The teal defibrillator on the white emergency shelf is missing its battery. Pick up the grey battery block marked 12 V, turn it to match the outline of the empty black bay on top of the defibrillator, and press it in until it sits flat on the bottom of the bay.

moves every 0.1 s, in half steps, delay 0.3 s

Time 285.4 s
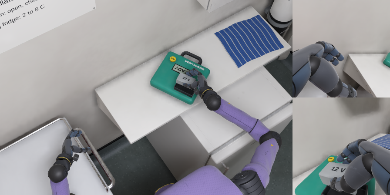C562 R561913493429559539538485591039t517513606i526567607m507567607e644903410 L445904410568557546554502416065t516500606i526420607m507420607e443919306

R507502477505504507500
R507506481504502506500
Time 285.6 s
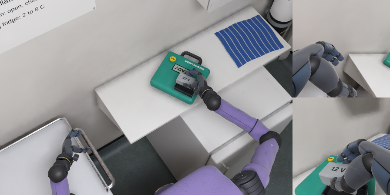C562 R561913493429559539538485591039t517513606i526567607m507567607e644903410 L445904410568557546554502416065t516500606i526420607m507420607e443919306

R505510489503500504500
R503506495
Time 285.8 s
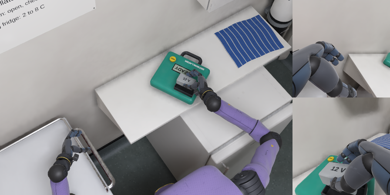C562 R561914492429557540539485591039t517513606i526567607m507567607e645903409 L445904410568557546554502416065t516500606i526420607m507420607e443919306

hold
hold
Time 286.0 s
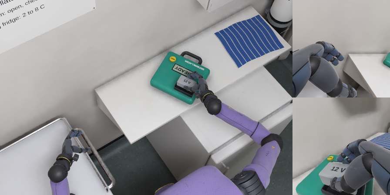C562 R562915490428555542540484590039t517513606i526567607m507567607e646904408 L445904409568557546554502416065t516500606i526420607m507420607e443919306

R499500497502502501500
R498506499501504503500
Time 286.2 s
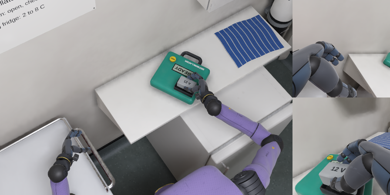C562 R562916490428555542540484590039t517513606i526567607m507567607e646905407 L445904410568557546554502416065t516500606i526420607m507420607e443919306

R498508499
R501506498
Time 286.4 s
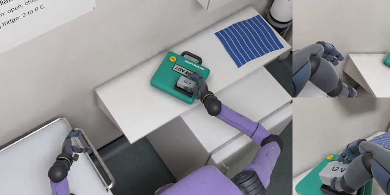C562 R562916490428555542540484590039t517513606i526567607m507567607e646905407 L445904410568557546554502416065t516500606i526420607m507420607e443919306

R502508496
R500510496
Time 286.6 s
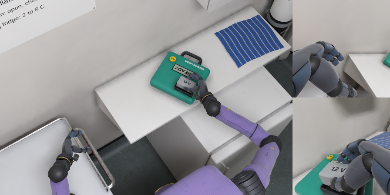C562 R562917491428554543542484590039t517513606i526567607m507567607e646907407 L445904410568557546554502416065t516500606i526420607m507420607e443919306

R500510496
R502510496
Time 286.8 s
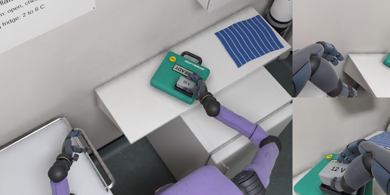C562 R562918491428554543542484589039t517513606i526567607m507567607e645907406 L445904410568557546554502416065t516500606i526420607m507420607e443919306

R501508498
R501506498
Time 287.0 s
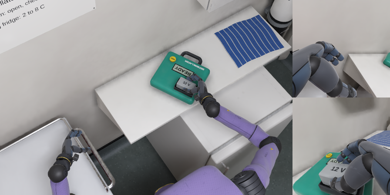C562 R562920490428554543542484590039t517513606i526567607m507567607e645908406 L445904410568557546554502416065t516500606i526420607m507420607e443919306

R500504496e496500503
R500502496e498498504
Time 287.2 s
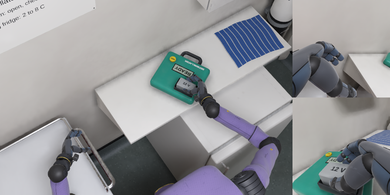C562 R562922491428554543542484590039t517513606i526567607m507567607e645909406 L445904410568557546554502416065t516500606i526420607m507420607e443919306

hold
R501498498
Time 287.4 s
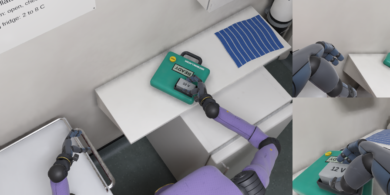C562 R562923491428554543542484589039t517513606i526567607m507567607e645909405 L445904410568557546554502416065t516500606i526420607m507420607e443919306

hold
hold
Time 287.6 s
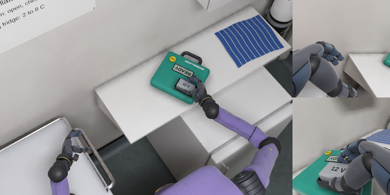C562 R562923490428554543542484589039t517513606i526567607m507567607e645909406 L445904410568557546554502416065t516500606i526420607m507420607e443919306

hold
hold
R502502496
R502504496
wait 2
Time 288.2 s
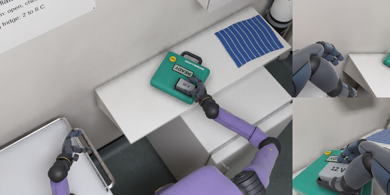C562 R562923491428554543542484590039t517513606i526567607m507567607e645909406 L445904409568557546554502416065t516500606i526420607m507420607e443919306

R501500498t498524494
R499498497t499518497i500487497m500494499
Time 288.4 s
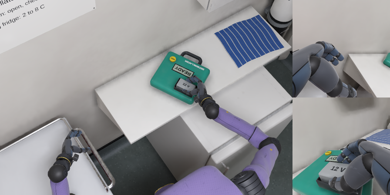C562 R562923491427553543542484589039t518513606i526567607m507567607e645909405 L445904409568557546554502416065t516500606i526420607m507420607e443919306

R501496498t499506499i500496499m500498499
Rt500499500i500501500m500501500
Rt500497500i500503500m500503500
Rt500495500i500505500m500505500
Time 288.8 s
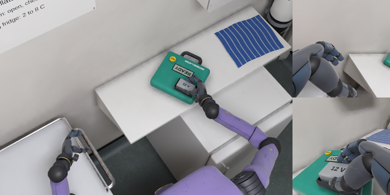C562 R562923491428554543542484589039t518513606i526567607m507567607e645909405 L445904409568557546554502416065t516500606i526420607m507420607e443919306

Rt500487500i500511500m500514500
Rt499489500m500511500
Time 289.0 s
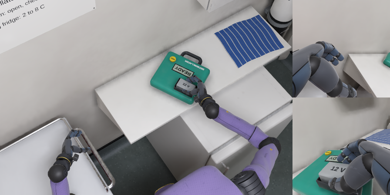C562 R562923491428554543542484590042t518511606i526568607m507568607e645909406 L445904410568557546554502416065t516500606i526420607m507420607e443919306

Rt499494500m500507500
Rm500502500
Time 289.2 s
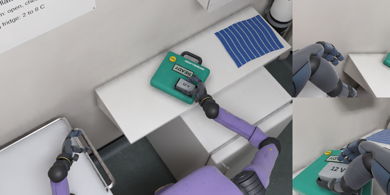C562 R562923491428554543542484589048t518508606i526571607m507571607e645909406 L445904410568557546554502416065t516500606i526420607m507420607e443919306

hold
R500494496t500501500
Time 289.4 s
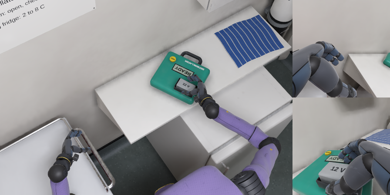C562 R562923491428554543542484589064t517500606i526579607m507579607e645909406 L445904410568557546554502416065t516500606i526420607m507420607e443919306

R505474494
R514452489
R535440479
R555442469
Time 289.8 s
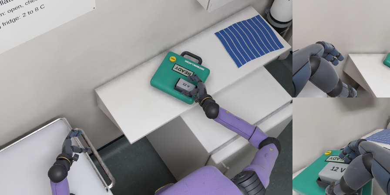C562 R562923491428554543542484589065t517500606i526580607m507580607e645909406 L445904410568557546554502416065t516500606i526420607m507420607e443919306

R564448464e568420479
R562458463e564406477
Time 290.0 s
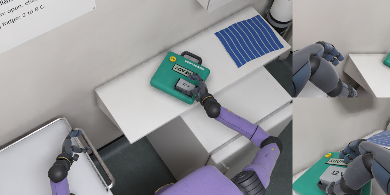C562 R563918490428554543542484589064t517500606i526580607m507580607e647906406 L445904410568557546554502416065t516500606i526420607m507420607e443919306

R554468466
R543472470
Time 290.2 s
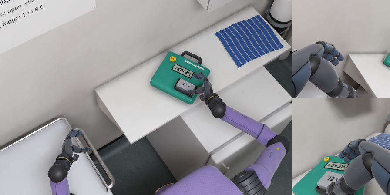C562 R569912487428554543542484589064t517500606i526580607m507580607e654900404 L445904410568557546554502416065t516500606i526420607m507420607e443919306

R522482482
hold
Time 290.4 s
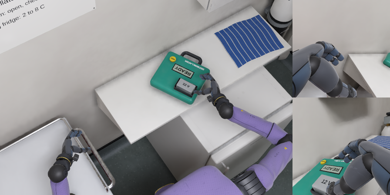C562 R576908483428554544542484589064t517500606i526580607m507580607e661890402 L445904409568557546554502416065t516500606i526420607m507420607e443919306

hold
hold
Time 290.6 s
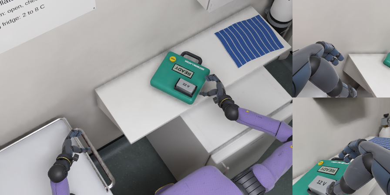C562 R581905480428554544542484589064t517500606i526580607m507580607e665877400 L445904409568557546554502416065t516500606i526420607m507420607e443919306

hold
hold
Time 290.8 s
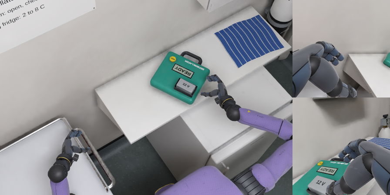C562 R581905480428554543542484589064t517500606i526580607m507580607e666874400 L445904409568557546554502416065t516500606i526420607m507420607e443919306

R504496495
R507498495
hold
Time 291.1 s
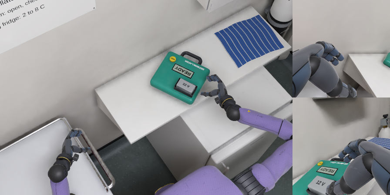C562 R581905480428554543542484589064t517500606i526580607m507580607e666874400 L445904410568557546554502416065t516500606i526420607m507420607e443919307

hold
R502496496
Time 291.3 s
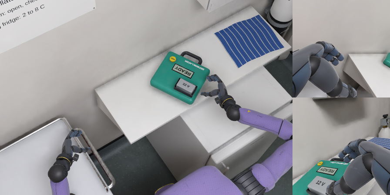C562 R581905480428554543542484589064t517500606i526580607m507580607e666873400 L445904410568557546554502416065t516500606i526420607m507420607e443919307

hold
hold
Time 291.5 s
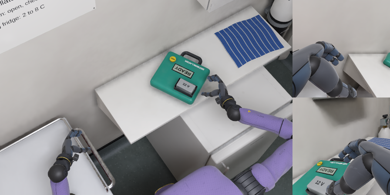C562 R582905480428554543542484589064t517500606i526580607m507580607e666871400 L445904410568557546554502416065t516500606i526420607m507420607e443919307

hold
hold
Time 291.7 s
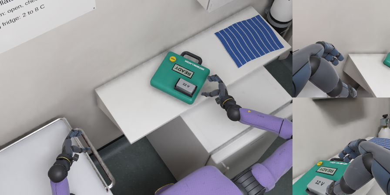C562 R582905480428554543542484589064t517500606i526580607m507580607e666871400 L445904410568557546554502416065t516500606i526420607m507420607e443919306

hold
hold
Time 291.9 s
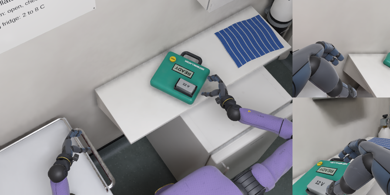C562 R582905480428554543542484589064t517500606i526580607m507580607e666871400 L445904410568557546554502416065t516500606i526420607m507420607e443919306

hold
hold
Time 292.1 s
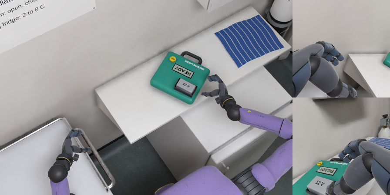C562 R582905480428554543542484589064t517500606i526580607m507580607e666871400 L445904410568557546554502416065t516500606i526420607m507420607e443919306

hold
hold
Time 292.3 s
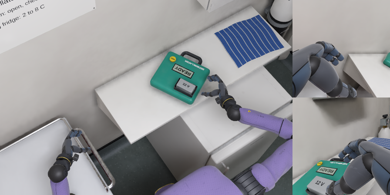C562 R582905480428554543542484589064t517500606i526580607m507580607e666871400 L445904410568557546554502416065t516500606i526420607m507420607e443919306

done
